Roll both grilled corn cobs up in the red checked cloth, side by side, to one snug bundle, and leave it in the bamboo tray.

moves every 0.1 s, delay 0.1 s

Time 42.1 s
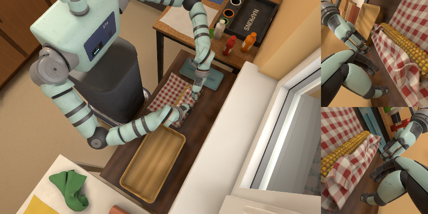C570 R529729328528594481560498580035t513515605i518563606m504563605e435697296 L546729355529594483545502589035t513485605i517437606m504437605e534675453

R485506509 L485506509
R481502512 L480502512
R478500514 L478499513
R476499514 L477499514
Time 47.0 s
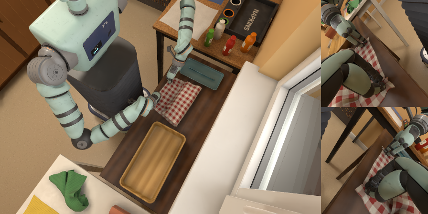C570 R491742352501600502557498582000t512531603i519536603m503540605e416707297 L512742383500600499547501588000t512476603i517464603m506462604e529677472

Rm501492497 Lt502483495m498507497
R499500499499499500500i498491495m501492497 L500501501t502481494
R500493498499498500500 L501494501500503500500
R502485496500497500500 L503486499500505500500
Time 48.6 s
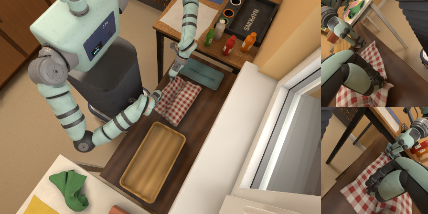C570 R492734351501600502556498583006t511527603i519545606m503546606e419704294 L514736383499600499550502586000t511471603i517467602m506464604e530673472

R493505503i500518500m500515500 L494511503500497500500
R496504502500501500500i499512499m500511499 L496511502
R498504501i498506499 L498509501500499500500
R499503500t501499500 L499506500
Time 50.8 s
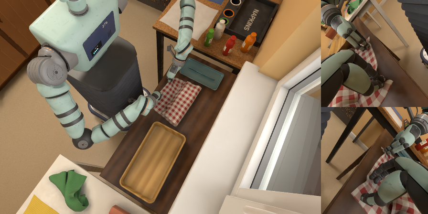C570 R492742353501600501557498582031t512515604i518558606m504559605e417708297 L512742384499600499547502588000t511471603i517468602m506464604e529677473

R500503502500500500500i500493500m500495500
R501503502t501501500i500493500m500495500
R500503502t500501500i500492499m500495500
R500503502i500492499m500495500
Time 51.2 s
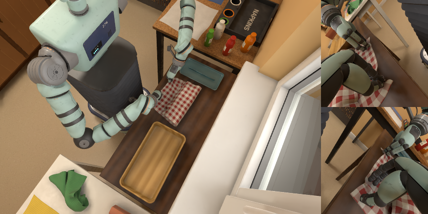C570 R493742354501600502557498582026t513514604i518552606m504553605e418708298 L512742384499600498547502588000t511471603i517468602m506464604e529677473

Ri500493499m500495500
R500503501i500494500m500495500
R501503502i500495500m500495500
R501503502i500495500m500495500
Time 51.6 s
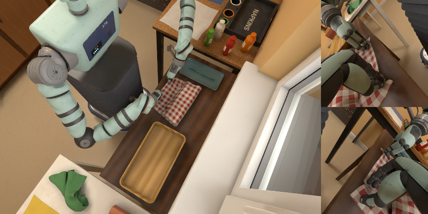C570 R493742355501600501557498582021t512512604i518544606m504547605e419708298 L512742384499600498547502588000t511471603i517468602m506464604e529677473

Ri500495499m500495500
Ri500495499m500495500
Rm500495500
Rt501505500i500499500m500498500
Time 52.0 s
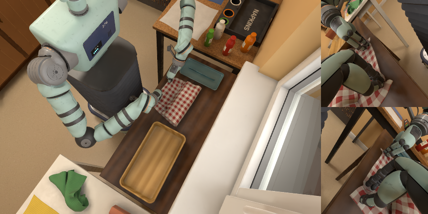C570 R493742355501600501557499582016t512512604i518539604m504542606e419708298 L512742384499600498547502588000t511471603i517468602m506463605e529677473

Rt501514498i499496498m500497498
Rt502522496i499492496m500495497
Rt502525494i498488494m500493496
hold
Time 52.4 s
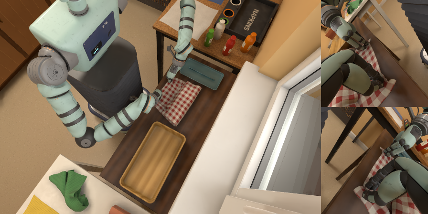C570 R493742355501600501557499582000t513524603i518535603m504538603e419708298 L512742383499600499547502588000t510471603i517468602m506464605e529677473

Rt502517495m500494498
R499501501t502518495
R499495498500499500500m501494498 L500495498500502500500
R500487495500497500500t502519494i498490495 L500489494500505499500
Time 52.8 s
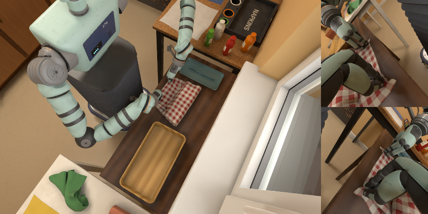C570 R493742355501600501557499582000t513525603i517535603m503536604e419708298 L512741383499600499549502587000t510471603i517468602m506463605e529677472

R502482493501497500500t502519494 L501484493500505499500
R503480494501498500500 L503482495500503500500
R502484496500498500500 L503485497500502500500
R502489498 L502489498
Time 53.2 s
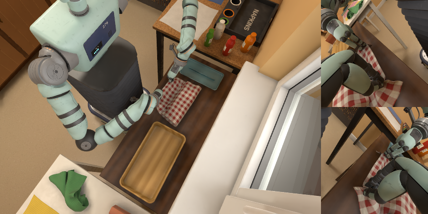C570 R495735352500600502553498585000t513525604i518536603m504537604e422703294 L514735381500600499553501584000t510471603i517468602m506464605e531673470

R501493499 L500493499
hold
L499499500
hold
R499498500 L500498500
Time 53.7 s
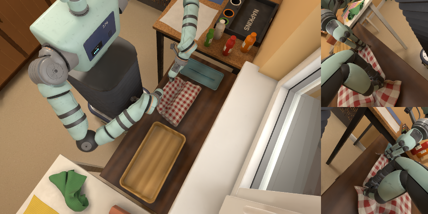C570 R495733352500600502553499585000t513525604i518536603m504537604e423702294 L514733380499600499554501584000t510471603i517468602m506464604e531673470

R507490495e506497501 L507490495
R518479489 L517480489
R525476484 L523477485
R528479482 L527479483
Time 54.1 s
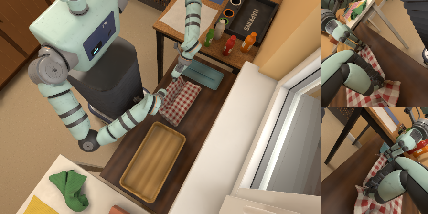C570 R502726348500600502553499585000t513525604i518536603m504537604e429697293 L521727376499600499554501584000t510471603i517468602m506464604e533669466

R530484481500501499500 L529484482500499500500
R530489481500503499500 L529490481500498500500
R530494481500504499500 L529495481500496499500
R529499481499505499500 L528499482499495499500
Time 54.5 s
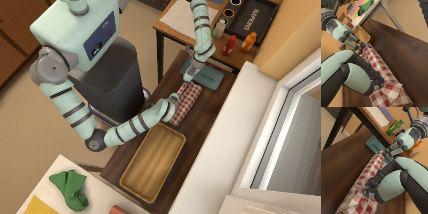C570 R516722339500600502556498583000t513525604i518536603m504537605e438692293 L534723367499600499551501586000t510471603i517468602m506464605e535668457

R527503483499506500500 L526503483499494499500
R525506484500507500500 L524506485500493499500
R522508486500507499500 L521507487500493499500
R520509487499507499500 L519508488500493499500
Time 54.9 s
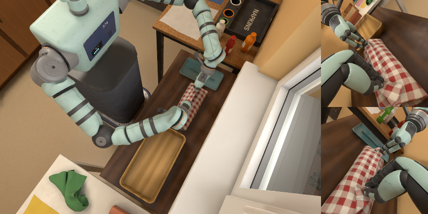C570 R528725331500600502564498577000t513525604i518536603m504537605e444690297 L546725360499600499543502590000t510471603i517468602m506463605e536671449

R517509489499506499500 L517508489500493499500
R514508490499506499500 L514508491500494499500
R513507492499505499500 L512507492500495499500
R511505493500504499500 L509505493500496500500
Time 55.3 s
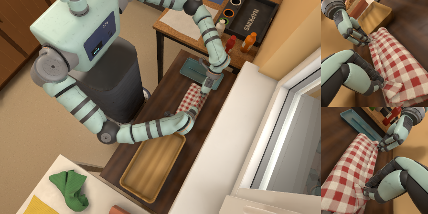C570 R535729327501600501570499572000t513525604i518536603m504537605e448689300 L553729356500600499534501594000t510471603i517468602m506463605e535673443

R507504495500503500500 L507503496
R503502497499502500500 L504501497499498499500
R501500499
L499499500
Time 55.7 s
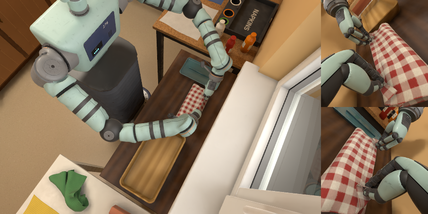C570 R538731325501600501572499569000t513525604i518536603m504537605e450689302 L555731354500600498531502595000t510471603i517468602m506463605e534674441

hold
hold
L499498500
hold
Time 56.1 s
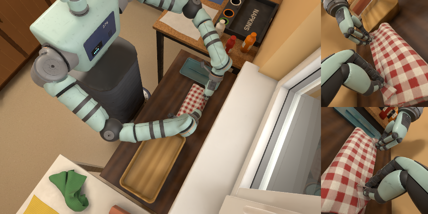C570 R538731325501600501572499569000t513525604i518536603m504537605e450689302 L555731354500600498531502595000t510471603i517468602m506463605e534674441

hold
R499498500
R500498499t501515495i499495497m500499498 L500497500t504489496i500502499m498502498
R500496499t500504499i500511503m499511501 L501496499t503500500i501487504m498490501
R500494499t500493500i501525503m499519501 L501494499t503511501i502474504m499479501
R500490498501503500500t500489501i500525502m499521501 L501490500500498500500t502516502i500474503m499473503
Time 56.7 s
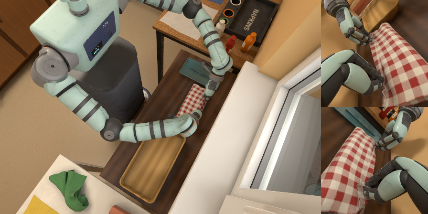C570 R538730325501600501572499569002t513527603i518541605m504542605e450688302 L556730354500600498531502595000t511470602i519462604m504460604e535674441

R499488498501507500500i499518500 L501487501500494501500t501513502i500482501m500483501e503491502
R495488496502514500500m500511500 L500488503500486502500t500507501i499489500m500491500e504488510
R491490494503522500500 L499490506499478502500m500497499
R487493493503529500500m500503500e479511489 L498494509499471503500
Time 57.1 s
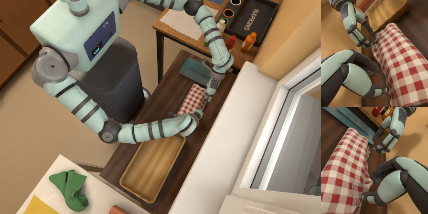C570 R538726323501600503583498556033t513516604i517562606m503561605e446689297 L557726355498600498516502599033t513484605i518439606m504438606e536669446

R484497493504534501500 L496497512499466504500
R483499493505536501500 L496499513499463504500
R483500493504537501500 L496500513498462505500
R483500493504537501500 L496500512498463505500
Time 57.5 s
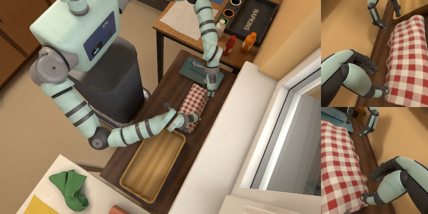C570 R531725320503600508600497507035t513515604i517563606m503563605e436694294 L555725360494600494464504593036t513485605i518437606m504437606e537663455

R484500493505537501500 L497499512499463504500
R485499494504534500500 L497499511499465503500
R486499495503530500500 L497499510498470503500
R489500496503522501500 L497499507499478503500
